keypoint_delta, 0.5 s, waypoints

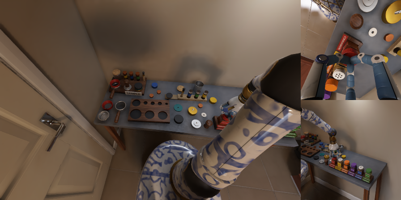R 430 594 323, 0 100 1, 12 -1 99, 1, tips 0 -10 131, 7 3 131, -7 3 131. Base. Camera 1519, 0 81 58, 100 0 0

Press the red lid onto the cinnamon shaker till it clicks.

R500488503495500471501500527t500485502i515510502m486510502 B500500500
